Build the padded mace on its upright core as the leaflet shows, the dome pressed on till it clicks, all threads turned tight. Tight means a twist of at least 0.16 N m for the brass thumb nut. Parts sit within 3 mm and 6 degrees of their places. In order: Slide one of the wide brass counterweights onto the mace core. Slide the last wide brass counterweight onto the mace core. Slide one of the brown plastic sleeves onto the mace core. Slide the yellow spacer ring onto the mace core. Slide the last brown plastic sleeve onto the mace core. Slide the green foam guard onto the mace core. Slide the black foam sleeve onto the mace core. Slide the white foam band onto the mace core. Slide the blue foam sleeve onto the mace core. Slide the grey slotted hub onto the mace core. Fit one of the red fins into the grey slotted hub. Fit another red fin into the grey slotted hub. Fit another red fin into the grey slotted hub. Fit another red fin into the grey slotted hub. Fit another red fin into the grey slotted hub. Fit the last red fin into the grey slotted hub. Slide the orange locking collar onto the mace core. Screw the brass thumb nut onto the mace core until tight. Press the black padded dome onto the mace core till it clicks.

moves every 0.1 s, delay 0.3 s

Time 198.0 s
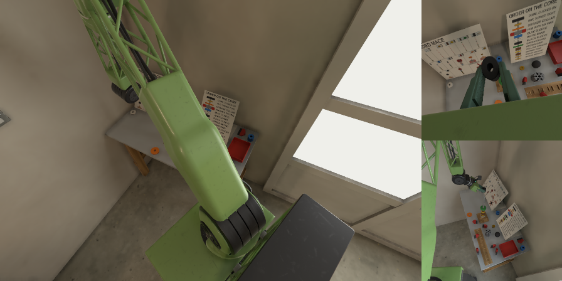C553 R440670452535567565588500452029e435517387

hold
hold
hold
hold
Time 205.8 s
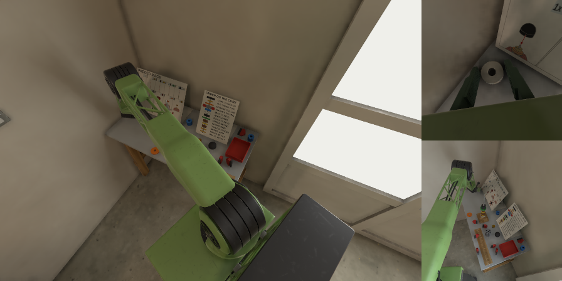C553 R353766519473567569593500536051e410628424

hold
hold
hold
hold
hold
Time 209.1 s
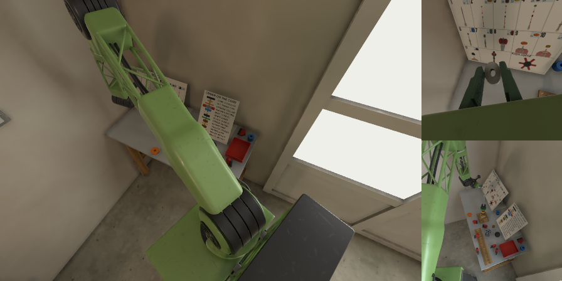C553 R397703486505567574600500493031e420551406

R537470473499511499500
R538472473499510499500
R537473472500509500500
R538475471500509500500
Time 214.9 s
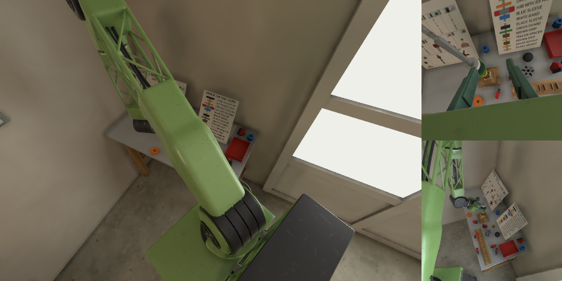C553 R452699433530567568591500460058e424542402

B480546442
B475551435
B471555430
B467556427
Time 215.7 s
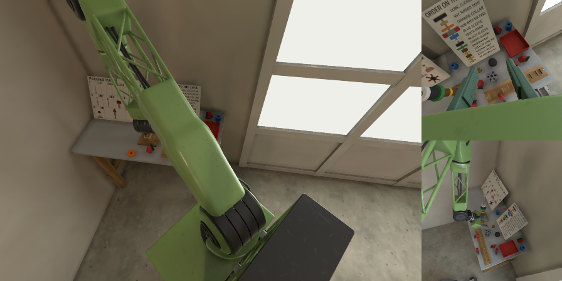C553 R452699433530567568592500460058e421542403

B461535439
B465529447
B471523456
B477516467
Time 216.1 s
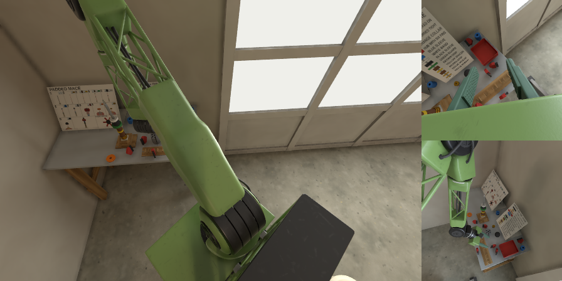C553 R452699433530567568592500460058e421542403

B484510478
B492505489
hold
hold
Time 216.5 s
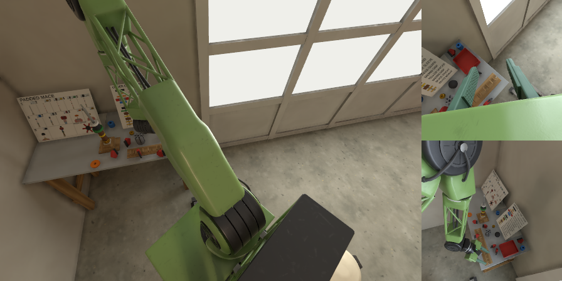C553 R452699433530567568592500460058e423542402

hold
hold
R492493493
R481486487499501500500
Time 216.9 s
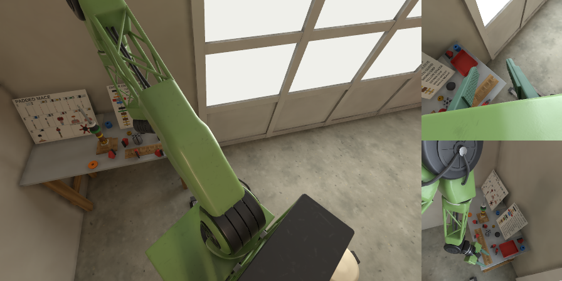C553 R452699433530567568592500460058e424542402

R467484484497504502500
R458487486494508503500
R455493491492511504500
R455497495491512505500
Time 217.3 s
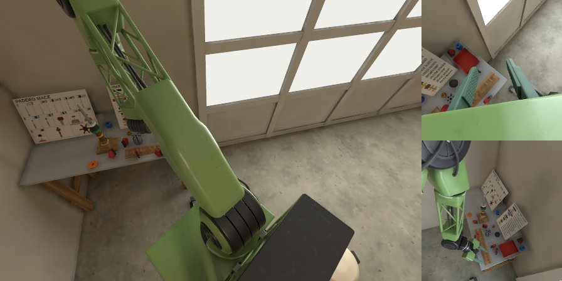C553 R444694429531569566590500457058e420535393

R458502499490512506500
R460504501490512507500
R462506503491512508500
R464508504491513508500
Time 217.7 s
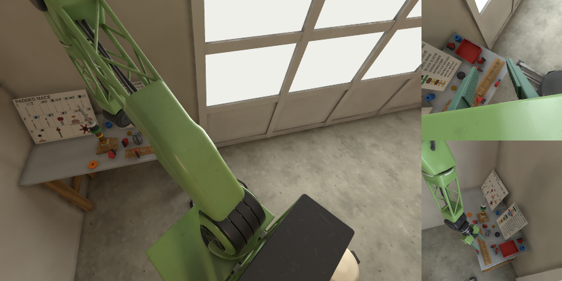C553 R427692426536577553583500444058e416529383

R465509506491513508500
R465510507491514510500
R465512508492515511500
R465513510492515511500
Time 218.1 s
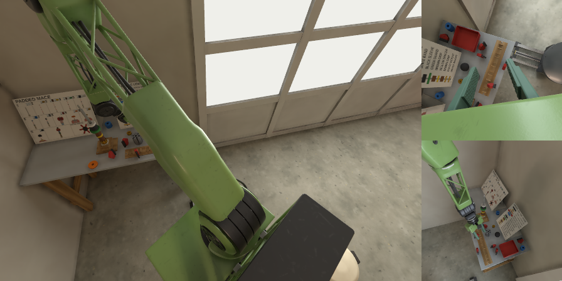C553 R408696428534588532569500427058e414530382

R463514512492516512500
R462516514493517514500
R461518515493518515500
R460519518494520515500
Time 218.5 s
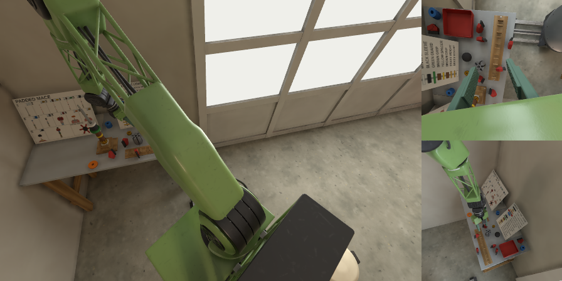C553 R392701432524596514550500413058e413536387

R459519521495521516500
R458520522496521517500
R459521524497521518500
R461521526499520517500
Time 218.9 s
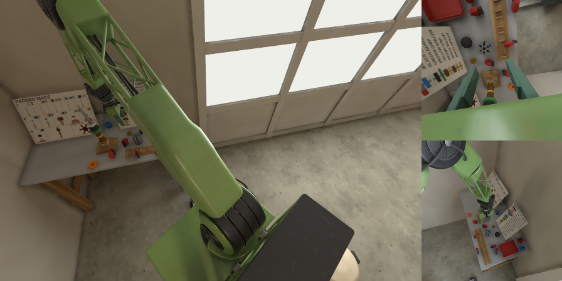C553 R376708439507600502526501403058e412544394

R464519526501519515500
R466519524501518514500
R469518524502516513500
R471517524503515512500
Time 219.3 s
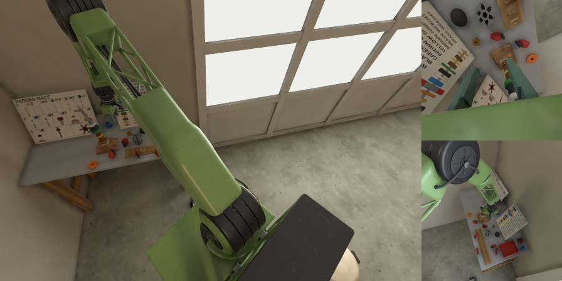C553 R357716450482598501495500400058e411556401

R474515522503514511500
R476514521503513509500
R478514520502511508500
R478513519503510507500
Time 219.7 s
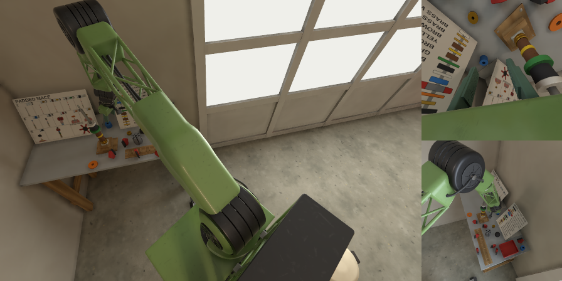C553 R342724462464593512469501405058e408569407

R479513519503510507500
R480513517503509506500
R481513517503508505500
R481512516503507505500
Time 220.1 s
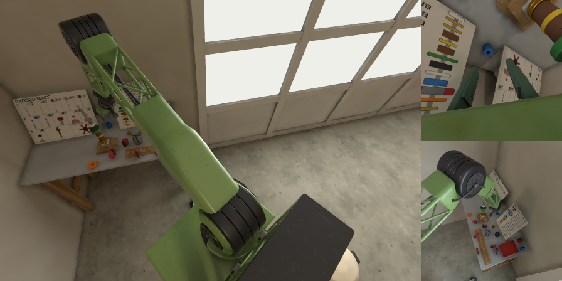C553 R334729470458588521456500410058e405576408

R483512515503507505500
R484513514503507504500
R485514512502506503500
R486515511502505503500
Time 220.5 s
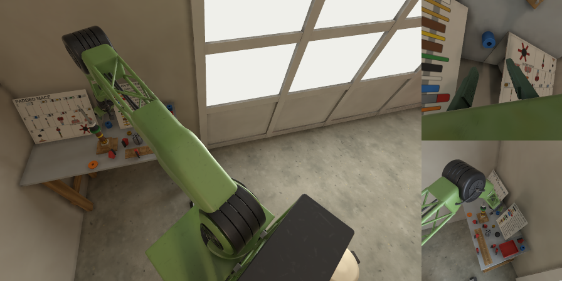C553 R324735478454583531444500417058e400588409

R489517509502504503500
R491521506502503503500
R493522504502503502500
R496524502
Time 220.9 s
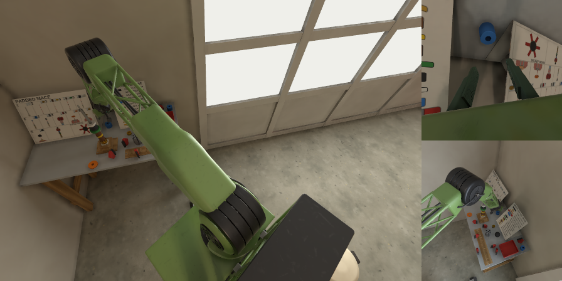C553 R319740482454581537438500421058e398596409

R498518501
R500509500
hold
R500499500
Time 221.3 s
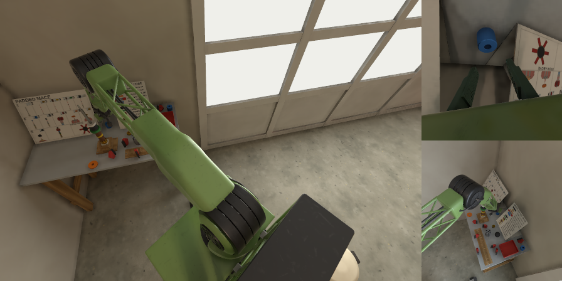C553 R317750483453579539436500423058e395606409

hold
R500505500
R500514500
R500523500
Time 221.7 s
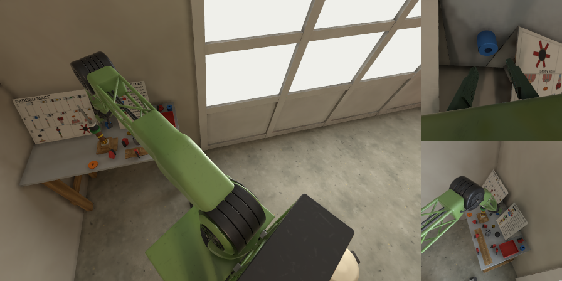C553 R317751483453579540436500423058e395608409

R501529500
R501526500500500500489
R500520500
R500511500
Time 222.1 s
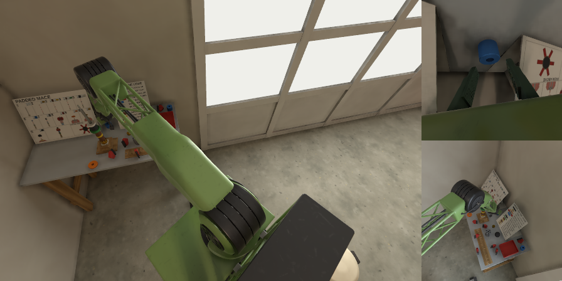C553 R317760483453579539436500423058e394616410

hold
hold
hold
R500500500500500500479
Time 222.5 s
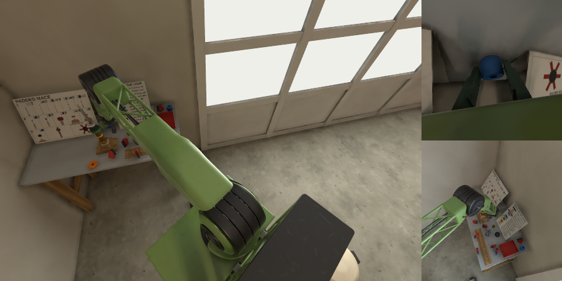C553 R317766483453579539436500424047e394622410

hold
hold
hold
hold
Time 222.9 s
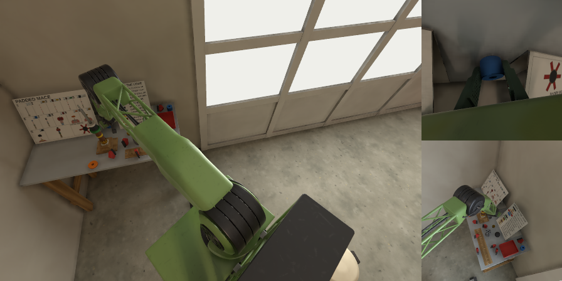C553 R317766483453579539436500424041e394622410

hold
hold
hold
R499485499
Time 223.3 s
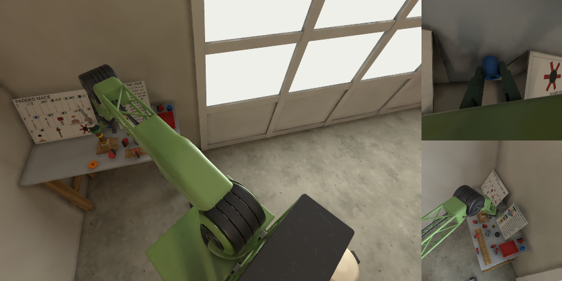C553 R317766483453579539436500424030e394622410

R499469499500499500500
R499455498500497500500
R498451498500496500500
R497451498499496500500
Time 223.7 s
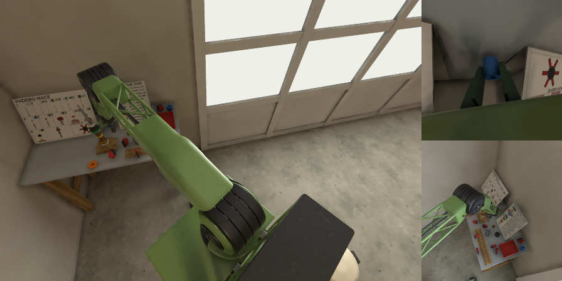C553 R317761483453579540436500423029e394620410

R497454498499497499500
R498459500500498499500
R498463501500498500500
R498467502
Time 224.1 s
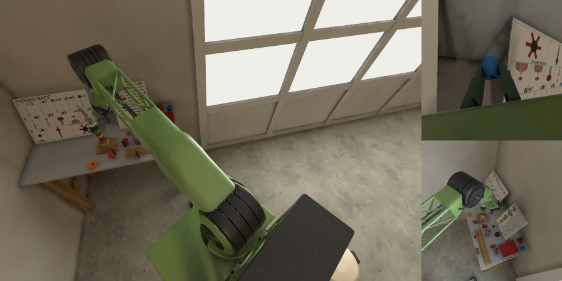C553 R315738483451579536440500420029e397597408

R498468503
R499469502499499499500
R499470504
R499470505
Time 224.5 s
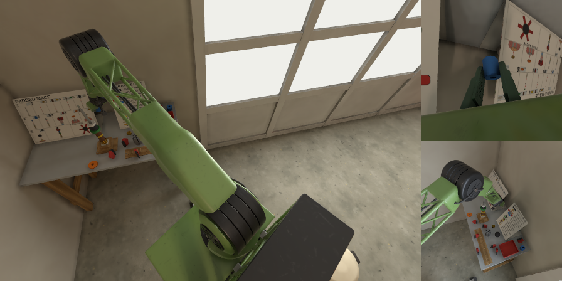C553 R315724483450579536442500419029e399588407

R499468505500501500500
R500470505500502500500
R500472505500502499500
R500471506500503499500
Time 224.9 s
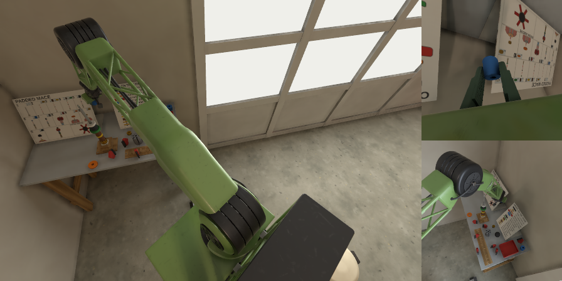C553 R314711485450580535442500418029e401579405

R500470506500504500500
R500471506500504500500
R501471506500505500500
R502470506500506500500
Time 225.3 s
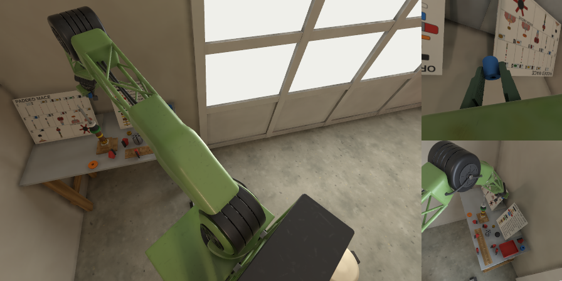C553 R314698488452580537439500421029e403571403

R502469505500506500500
R503470504500507500500
R504470502500508500500
R505469498500508500500
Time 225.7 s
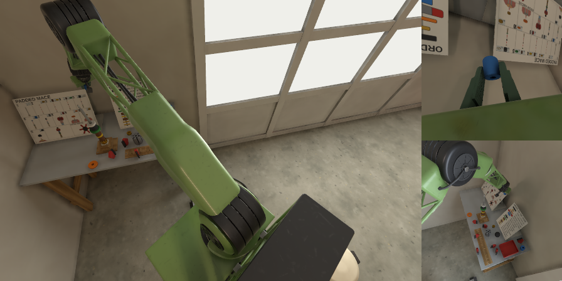C553 R314685490455580540433500426029e405563401

R506470494500509500500
R507475488500509500500
R508481483500509500500
R508486480500508500500
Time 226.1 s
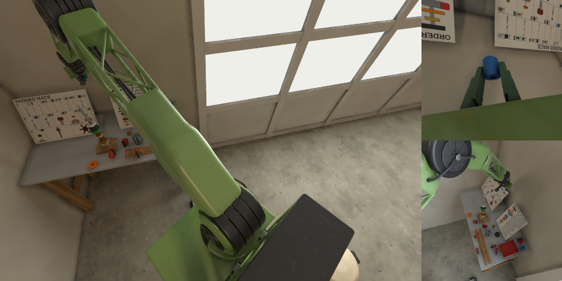C553 R316671490460580545425500434029e407554396

R507491478501508500500
R507496475500509499500
R508497472500510500500
R508499469500510500500
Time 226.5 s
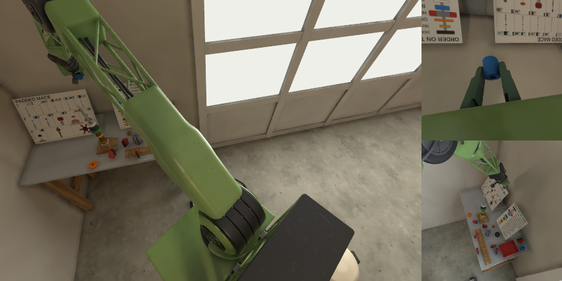C553 R320663482466579550417500444029e408543389

R509503466500510500500
R509507460500511500500
R510509453500512500500
R509511451500511499500
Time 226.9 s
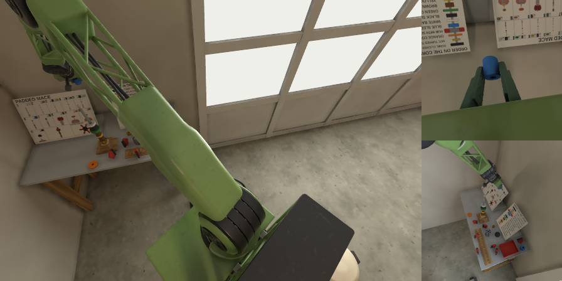C553 R324663468474579556409500458029e406535378

R508513454500508499500
R506514465500505500500
R504512477
R502507489
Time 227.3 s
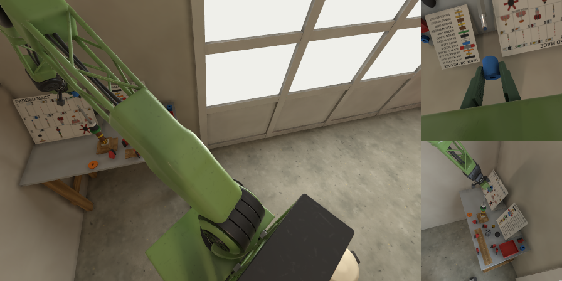C553 R327667450482579559404500471029e402531369

R501503496
hold
hold
R500508500
